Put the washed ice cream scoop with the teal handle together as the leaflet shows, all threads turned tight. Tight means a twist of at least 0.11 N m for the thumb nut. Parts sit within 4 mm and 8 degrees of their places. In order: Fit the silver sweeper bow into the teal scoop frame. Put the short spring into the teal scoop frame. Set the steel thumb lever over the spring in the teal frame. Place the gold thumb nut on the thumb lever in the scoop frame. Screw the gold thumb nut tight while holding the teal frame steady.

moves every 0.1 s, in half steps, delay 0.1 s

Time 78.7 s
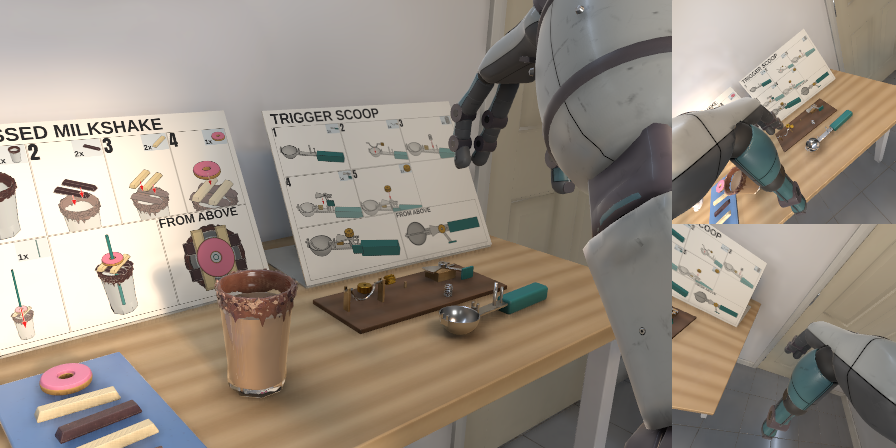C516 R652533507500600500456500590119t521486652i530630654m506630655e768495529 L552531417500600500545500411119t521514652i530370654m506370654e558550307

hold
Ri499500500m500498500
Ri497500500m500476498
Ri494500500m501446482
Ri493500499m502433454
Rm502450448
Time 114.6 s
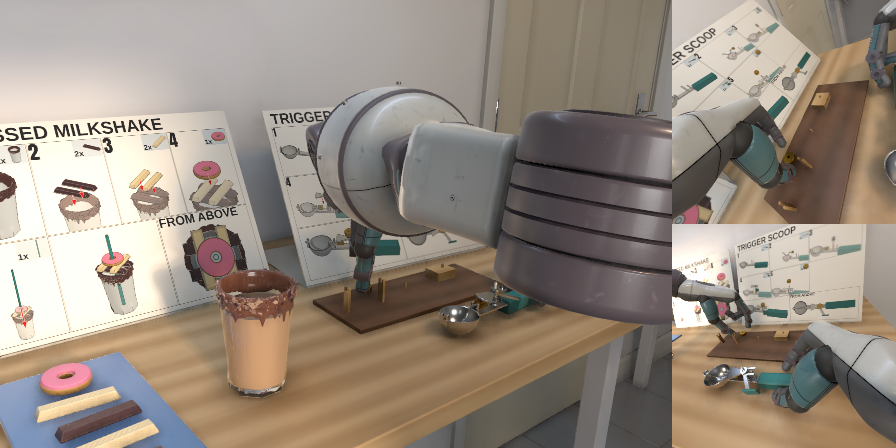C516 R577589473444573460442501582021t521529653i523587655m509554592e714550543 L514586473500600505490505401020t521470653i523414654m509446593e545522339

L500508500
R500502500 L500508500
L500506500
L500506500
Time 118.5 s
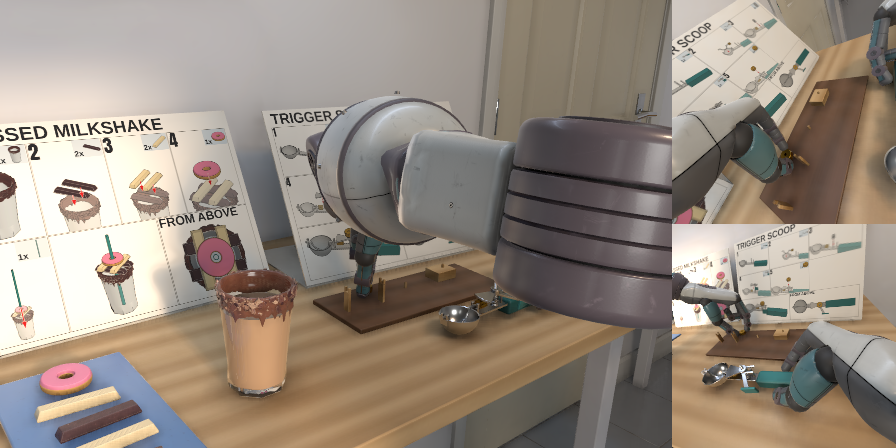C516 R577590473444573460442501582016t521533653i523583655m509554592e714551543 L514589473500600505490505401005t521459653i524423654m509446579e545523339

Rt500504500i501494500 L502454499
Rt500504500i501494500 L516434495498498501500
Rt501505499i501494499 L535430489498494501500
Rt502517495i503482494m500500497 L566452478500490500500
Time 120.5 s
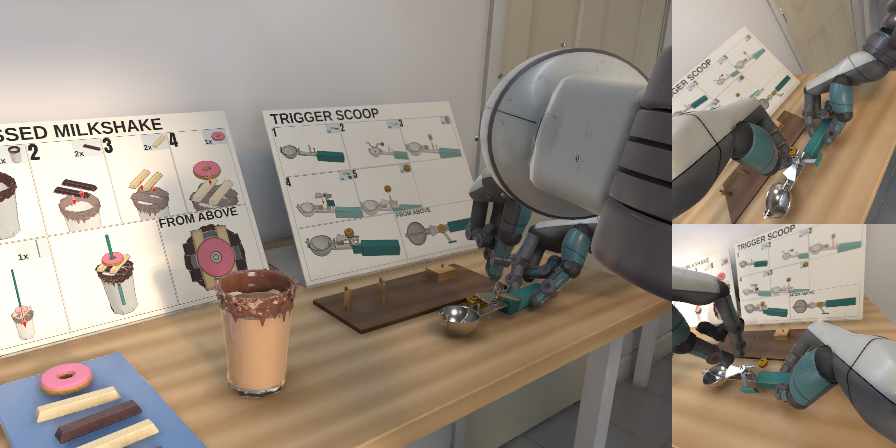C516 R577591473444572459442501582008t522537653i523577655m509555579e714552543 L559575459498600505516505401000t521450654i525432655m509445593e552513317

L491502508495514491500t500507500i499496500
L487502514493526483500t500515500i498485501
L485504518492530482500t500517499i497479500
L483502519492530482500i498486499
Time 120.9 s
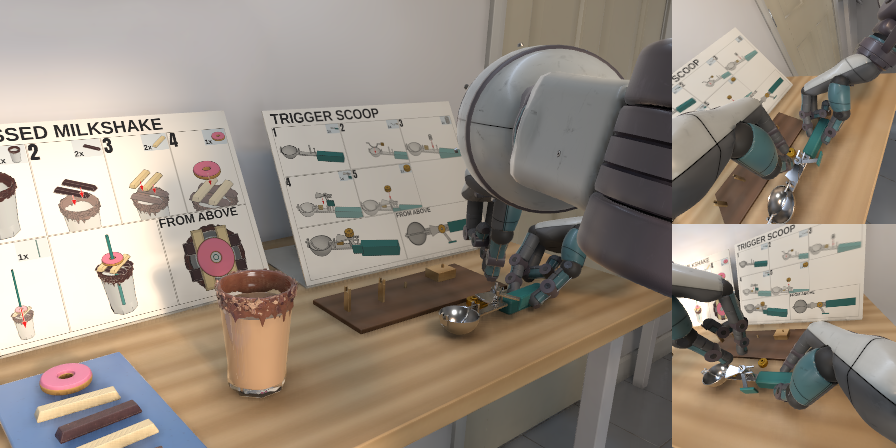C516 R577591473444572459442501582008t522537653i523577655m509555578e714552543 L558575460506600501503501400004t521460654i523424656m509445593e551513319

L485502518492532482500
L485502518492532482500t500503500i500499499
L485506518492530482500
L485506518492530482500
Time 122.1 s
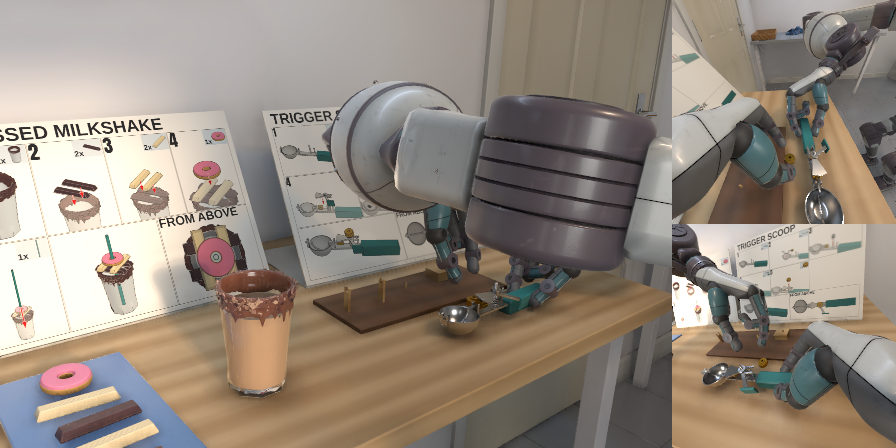C516 R577591473444572459442501582008t522537653i523577655m509555578e714552543 L550582470536588468437497423019t521470653i523415655m509445593e544524364

L488524519491530484500
L490522518492526486500
L494512510495516491500
L498506504496506498500
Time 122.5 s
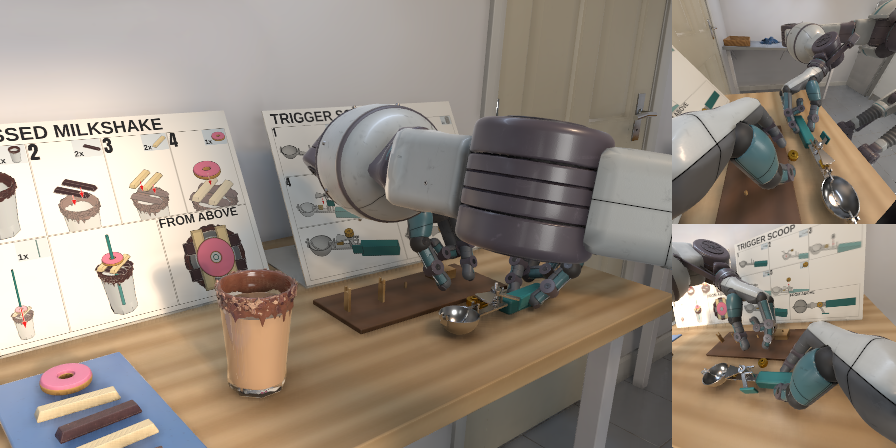C516 R577591473444572459442501582008t522537653i523577655m509555578e714552543 L548585473538582458424501435019t521470653i523415655m509445593e546528378

hold
L499500498
hold
hold
L499502498
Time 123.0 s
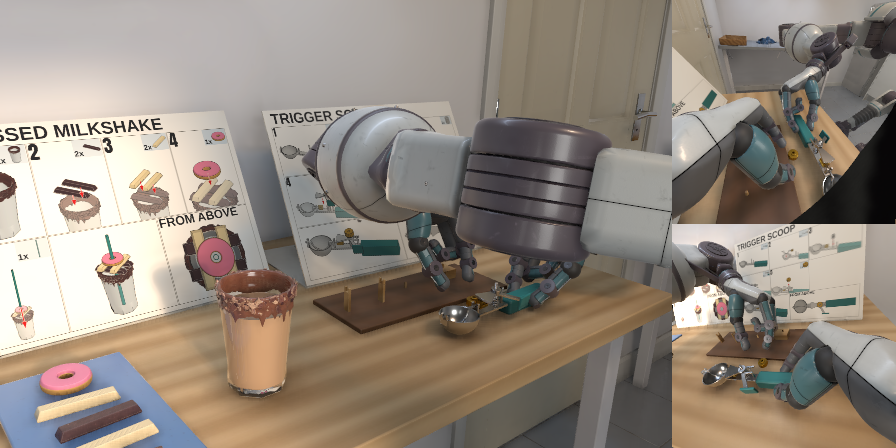C516 R577591473444572459442501582008t522537653i523577655m509555578e714552543 L548585473537582457424501436019t521470653i523415655m509445593e546529381

hold
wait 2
L500500500
L503500498
L508502498
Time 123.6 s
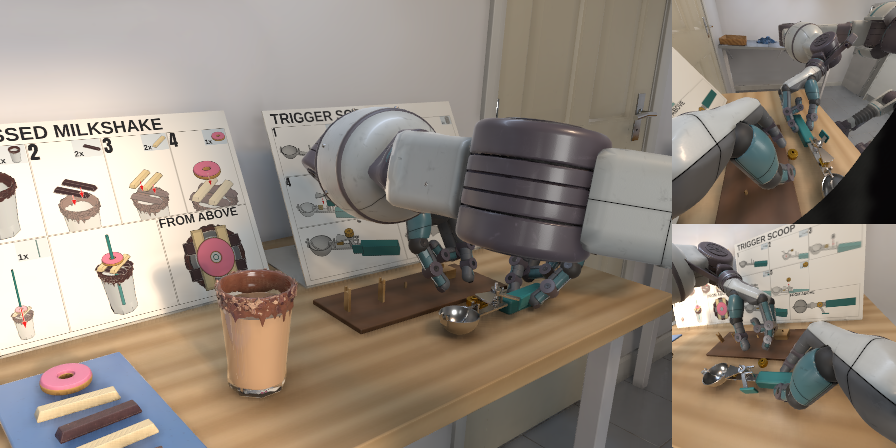C516 R577591473444572459442501582008t522537653i523577655m509555578e714552543 L548585472537582457424501436019t521470653i523415655m509445593e546529380

L512504497
L512504497
L510502497
L510502497
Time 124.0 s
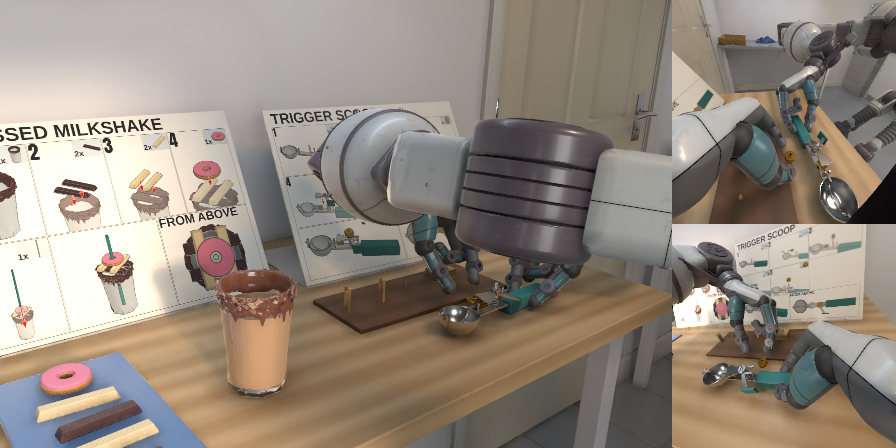C516 R577591473444572459442501582008t522537653i523577655m509555578e714552543 L551586472537582456424500436019t521470653i523415655m509445593e546529379

L512502497
L512504497
L508506498
L508508498
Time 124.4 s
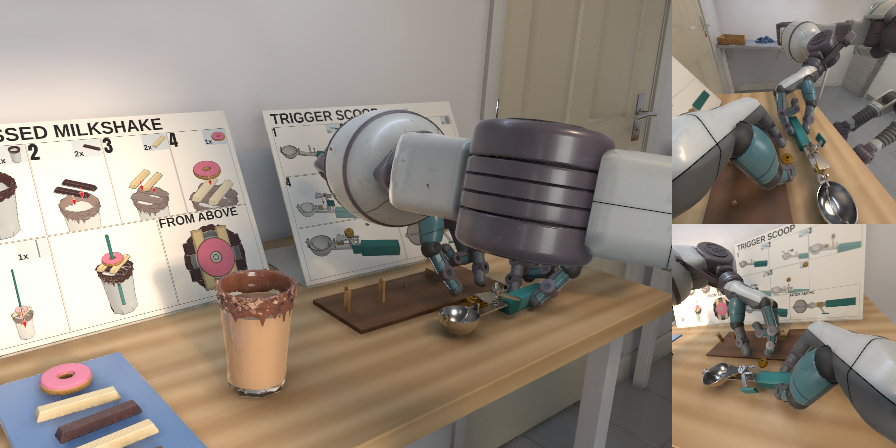C516 R577591473444572459442501582008t522537653i523577655m509555578e714552543 L553587471537582456423500436019t521470653i523415655m509445593e545528377

L508508498
L510506497
L506508499
L504510500
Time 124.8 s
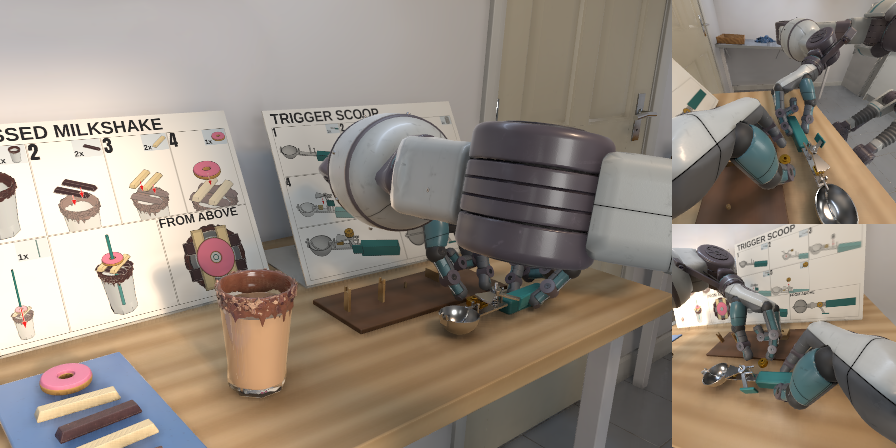C516 R577591473444572459442501582008t522537653i523577655m509555578e714552543 L555588470537582456424500436019t521470653i523415655m509445593e545529376

L501514502
L500512500
L500510500
L500508500
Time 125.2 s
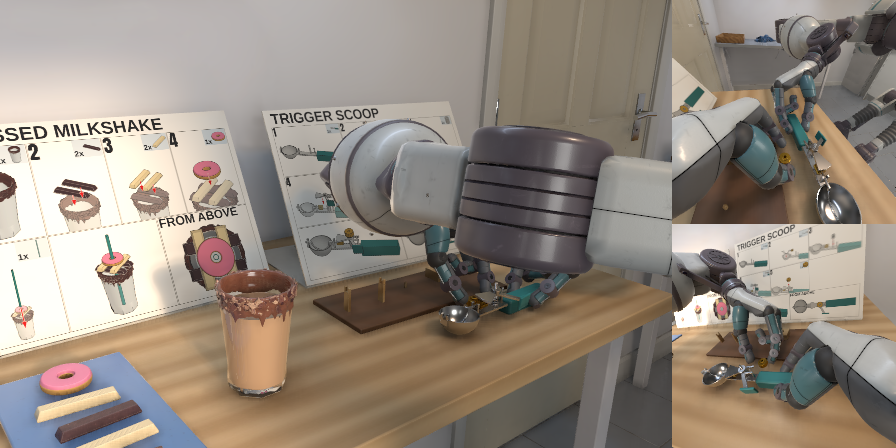C516 R577591473444572459442501582008t522537653i523577655m509555578e714552543 L555590470537582457424501436019t521470653i523415655m509445593e545530376

L498508501
L498506501
L500506500
R500500500 L500500500
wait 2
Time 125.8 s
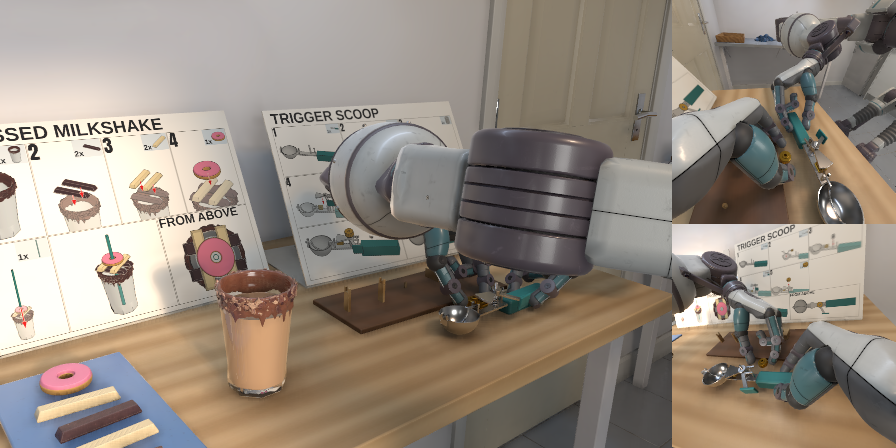C516 R577591473444572459442501582008t522537653i523577655m509555578e714552543 L555591470537582456423500436019t522470653i523415655m509445593e545530376

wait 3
Lt500498500i500502500
Lt500495500i501504500
L502500499
Lt500496500i501504500
Lt500497500i500504500
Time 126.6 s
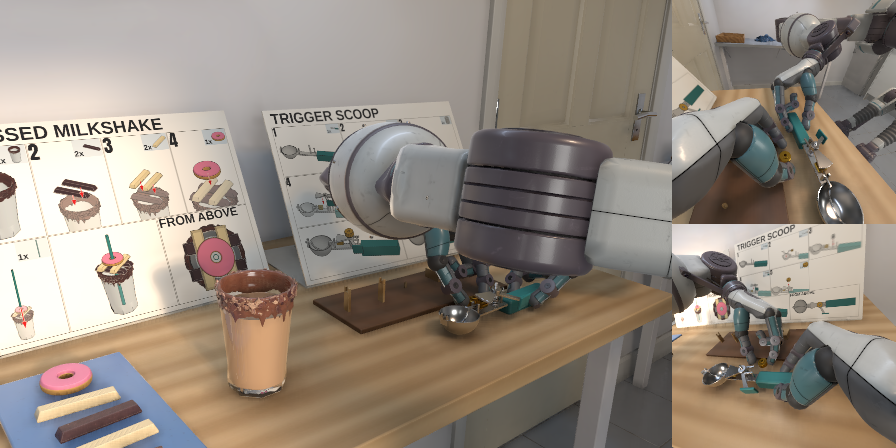C516 R577591473444572459442501582008t522537653i523577655m509555578e714552543 L555591470537582457424501436014t522466653i523418655m509445593e545530376

Lt500497500i500504500
Lt500497500i500504500
Lt499496500i500504500
Li500504500
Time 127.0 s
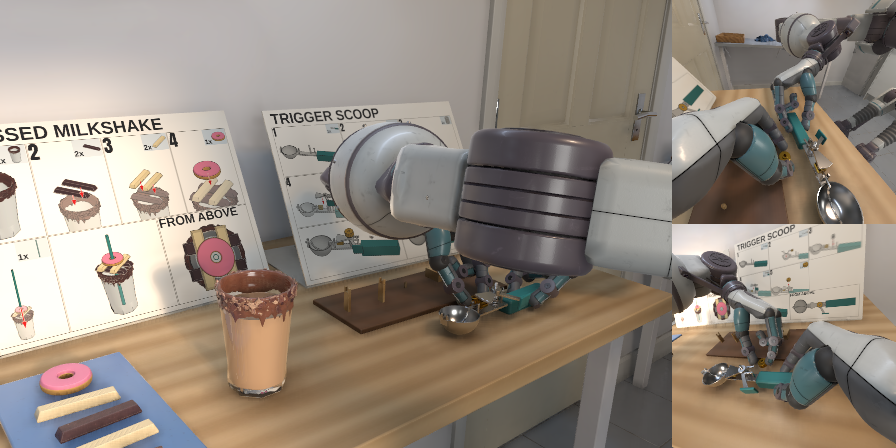C516 R577591473444572459442501582008t522537653i523577655m509555578e714552543 L555591470537582457424501436008t522463653i524422655m509445593e545530376

Rt503533487 Lt500496500i501504500
L500502500t500498499i500502499
Lt501495498i501505498m500500497
Lt501491497i501509497m500501496
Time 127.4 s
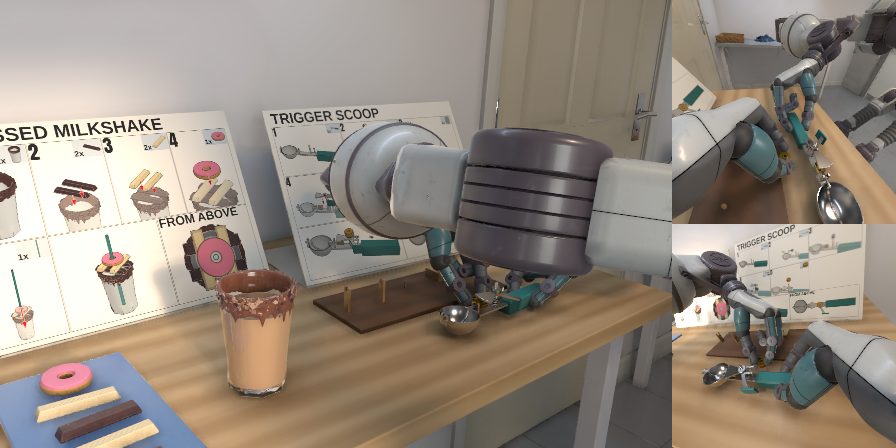C516 R577591473444572459442501582008t521537653i523577655m509555578e714552543 L555591470537582457424501436005t521461653i524424655m509445593e545530376

Lt501493498i501507498
Lt500496499i500504499m500500496
Lm500500496
hold
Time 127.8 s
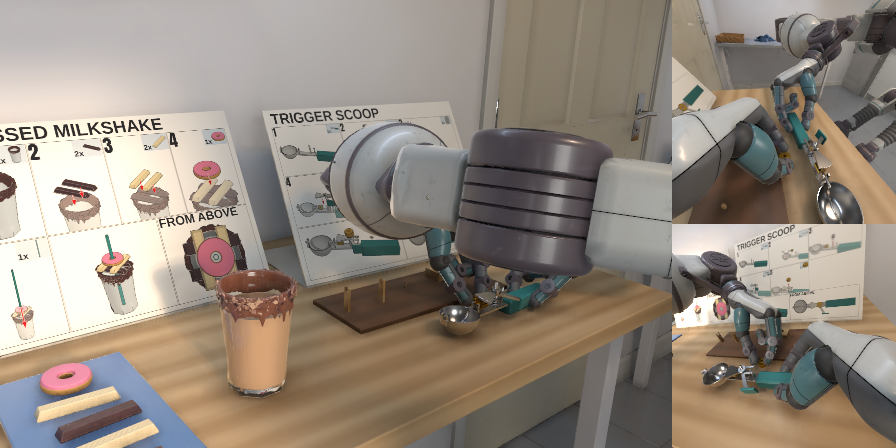C516 R577591473444572460442501582008t521538653i523577655m509555578e714552543 L555591470537582457424501436003t522460652i524426654m509446589e545530376

Lm500500498
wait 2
L501502497
L502502496
L503502494
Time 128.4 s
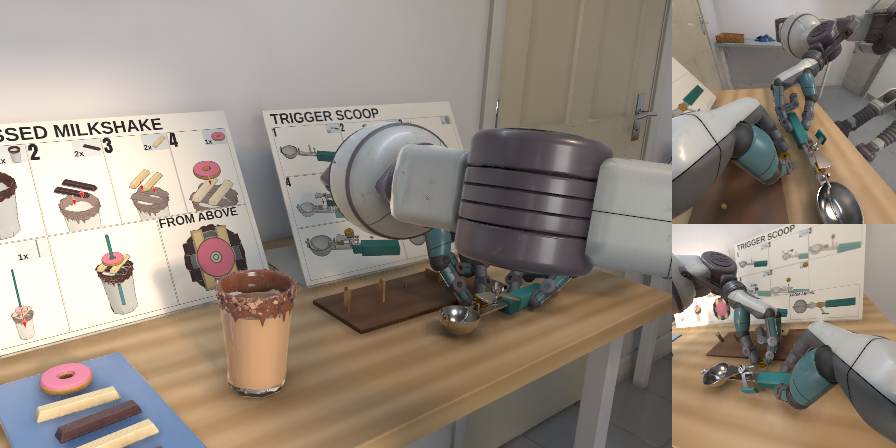C516 R577591473444572459442501582008t521538653i523577655m509555578e714552543 L555591470537582457424501436004t521460653i524425654m509446585e545530376

L505502493
L505502493
L505502493
hold
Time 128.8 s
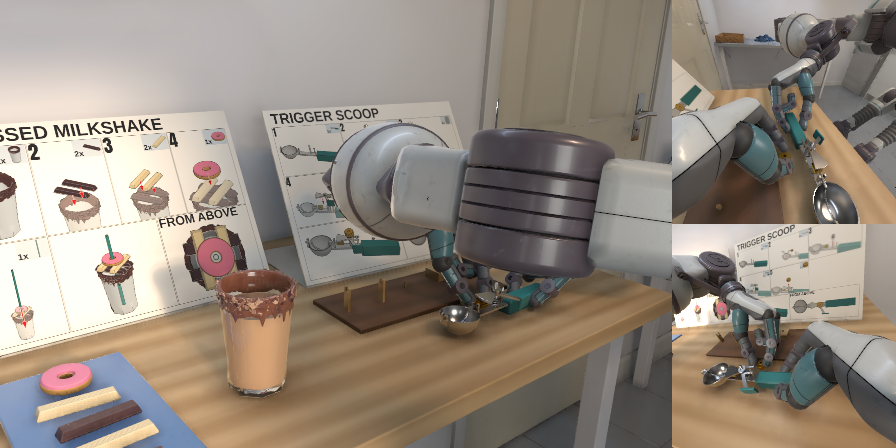C516 R577591473444572459442501582008t521538653i523577655m509555578e714552543 L556591469537582457424501435004t521460653i524425654m509446585e545530374

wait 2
Lt501497499i501503499
Lt500499500i500501500
Lt500501500i500499500
hold
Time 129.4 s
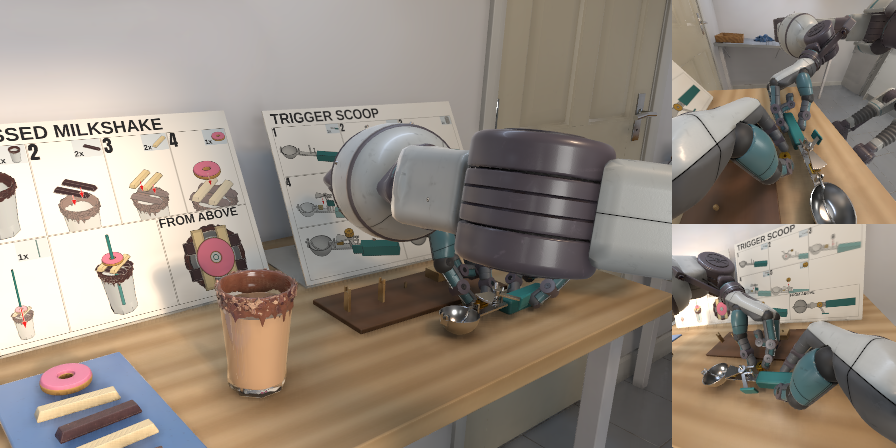C516 R577591473444572460442501582008t521538653i523577655m509555578e714552543 L557591468537582457424501436005t522461653i524425655m509446585e545530373

Lt500501500i500499500
Lt500501500i500499500
Lt500503500i500497500
Lt500506500i499493500m500500502
Lt499507500i498493500m500501504
